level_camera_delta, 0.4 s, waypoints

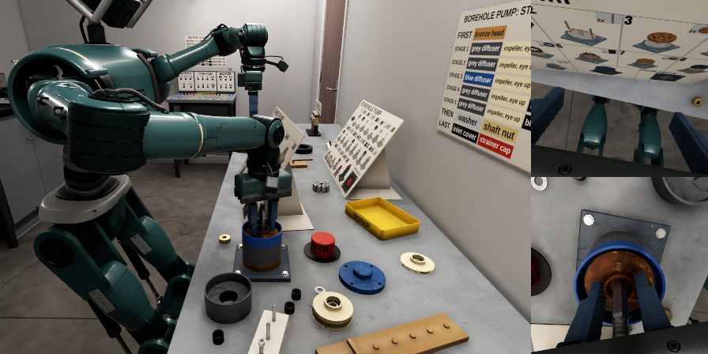R -2 357 609, -1 100 0, -92 -1 -40, 31. L -32 176 948, 0 100 0, 1 0 -100, 110. Base. Camera 457, 1 37 93, 100 -1 0

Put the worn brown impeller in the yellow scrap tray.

R500478500500500500495 B500500500
